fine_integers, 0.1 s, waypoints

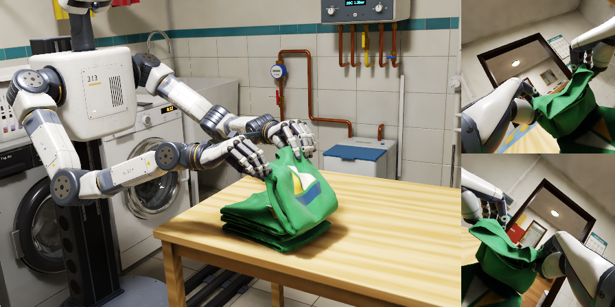R 814 -127 971, 81 17 -56, 55 12 83, 2, tips 15 34 126, 22 51 126, 3 51 126, -13 47 122, -28 49 109. L 826 1 970, 73 -39 -56, -49 26 -83, 0, tips 16 -43 123, 25 -57 126, 4 -55 125, -12 -48 121, -28 -50 109. Base. Camera 1397 -950 1314, -61 74 -28, 78 62 -7
81391,-12653,97066,14772,18266,9652,180,1542,3432,12551,2203,5123,12597,260,5102,12559,-1252,4696,12152,-2767,4869,10909,82625,123,96994,-12412,20706,-11018,0,1572,-4266,12273,2491,-5681,12626,350,-5519,12512,-1215,-4798,12132,-2759,-4993,10929,0,0,0

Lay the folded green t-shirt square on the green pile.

80144,-12361,96266,14773,18266,9659,0,2046,7619,10449,1821,2894,11540,463,4052,12009,-1251,4640,12149,-2756,4866,10909,81345,133,96194,-12401,20716,-11028,0,2000,-7190,10668,1926,-3580,11692,465,-4419,11992,-1217,-4973,12110,-2751,-4990,10930,0,0,-2
